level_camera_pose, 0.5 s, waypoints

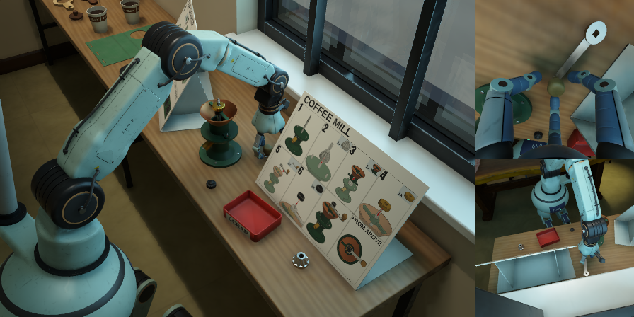R 83 961 1097, 0 100 0, 39 0 -92, 48, tips 0 -32 146, 27 17 146, -28 16 146. Camera 988, 0 67 74, 100 1 0
R521740524500600500539500408048t500500500i500500500m500500500

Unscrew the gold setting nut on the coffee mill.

R511702525500600500499500400051t500499500i502500500
